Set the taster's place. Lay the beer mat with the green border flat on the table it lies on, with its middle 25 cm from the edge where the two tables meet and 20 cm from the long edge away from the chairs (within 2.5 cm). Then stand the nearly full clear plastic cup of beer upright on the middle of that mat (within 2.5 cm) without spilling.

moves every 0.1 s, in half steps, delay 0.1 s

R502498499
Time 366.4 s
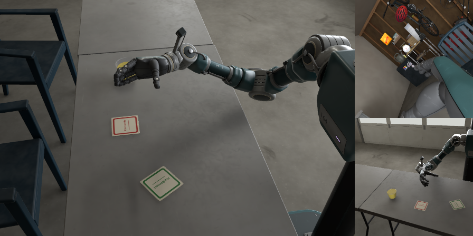C543 R472659458481500402403487519096t515488623i521606624m504606625r487607622l472604602e578700507

R502500499
Re502496495
Re507490490
Re509484485
Re510482482
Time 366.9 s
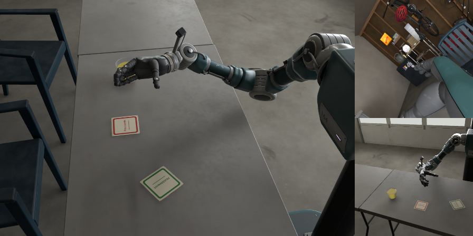C543 R472659458481500402403487519096t515488623i521606624m504606625r487607622l472604602e579698505

Re510480482
Re510478482
Re510476482
Re508478483
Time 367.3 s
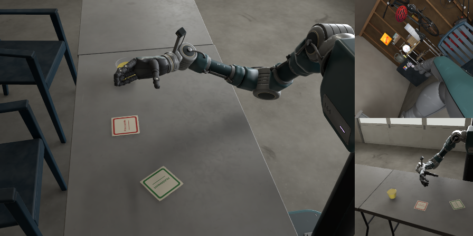C543 R472659458481500402403487519096t515488623i521606624m504606625r487607622l472604602e581693501

Re505482487
R501498497e502486490
Re502490495
hold
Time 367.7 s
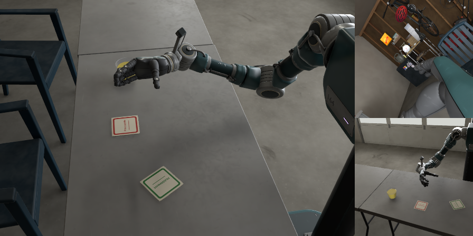C543 R471659458481499402403487519096t515488623i521606624m504606625r487607622l472604602e582690499

hold
hold
hold
R508508490509498500500t500504501i500496501m500496500r500496500l500497502
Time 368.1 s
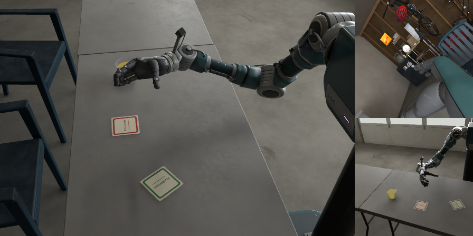C543 R471659458481500402403487519096t515488623i521606624m504606625r487607622l472604602e582690499

R513520481519498502500t500510501i500490501m500490500r500490500l500493504
R518530472526496504500t500510501i500488501m500488500r500488500l500491504
R522536466532496503500t500512500i500488500m500488500r500488500l501491504
R523540463535496504500t500512500i500489500m500488500r500488500l501492503
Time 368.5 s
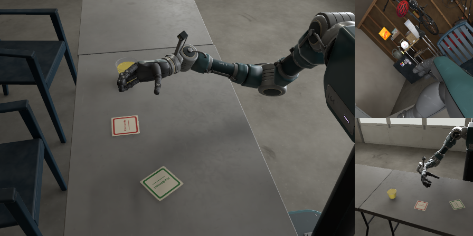C543 R474665454483513402402483514082t515498624i521594626m504595625r488595622l472596606e585689502

R523540463535496504500t500512500i500489500m500488500r500488500l500491502
R524540461535494504500t500513500i500489500m500488500r500488500l500487501
R524542461537494503500t500511500i500489500m500488500r500488500l500487500
R524544461536496501500t500510500i500488500m500488500r500488500l500488500
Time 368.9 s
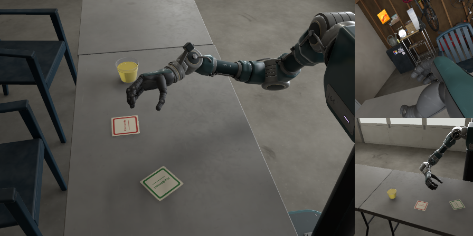C543 R479675446486537408403478506051t515514624i521580626m504580625r488580622l473582609e586686507

R524542461535496504500t500509500i500492500m500489500r500490500l500494500e502494510
R524540461535496504500t500508500i500494500m500495500r500495500l500494500e499498503
R524540461535494504500t500503500i500496500m500497500r500497500l500496500e496500500
R524542461535494504500i500499500
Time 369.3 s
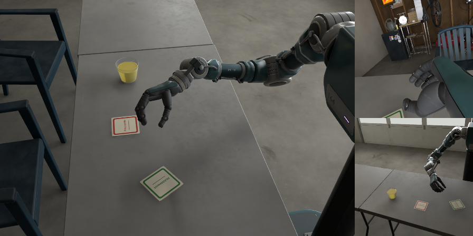C543 R484685439488559421403475497030t515524625i521569626m504569625r488569622l472572609e587685508

R524542461535496504500t500504499i500497499m500497499
R523542459534496502500t500502500i500499500m500499500
R522540461534496502500t500503500i500498500m500499500
R518534468528496503500t500500501i500501500m500501500
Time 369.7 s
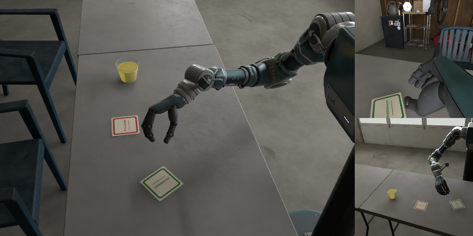C543 R489695431489577437404475487025t515527624i521567625m504567625r488568622l472570609e585688505

R514524478521498502500
R508512488512498501500t500499500
hold
hold
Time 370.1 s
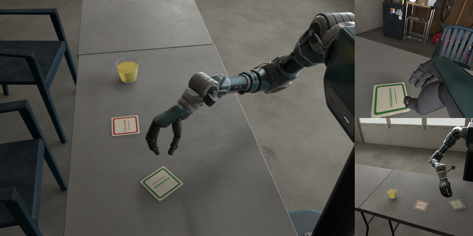C543 R491700428489584448405476482026t515526625i521567625m504567625r488568622l472570609e585689503

hold
hold
hold
R503498497
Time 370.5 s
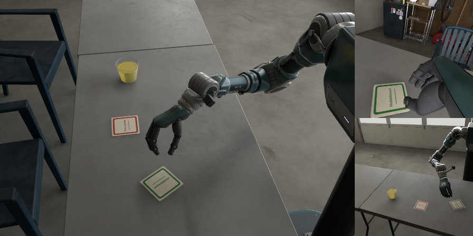C543 R491700428489584448405476482026t515526625i521567625m504568625r488568622l472570609e584689503

R505498496
hold
hold
hold
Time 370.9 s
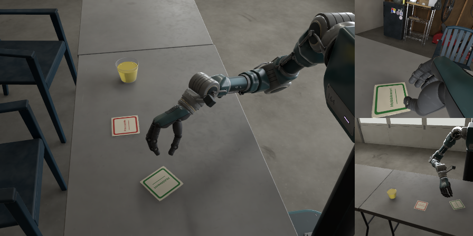C543 R491700427489584448405476482026t515526625i521567625m504568625r488568622l472570609e585689503

R503514477
R501530453e501524458
R501544434e501532440
R501552429e503532439
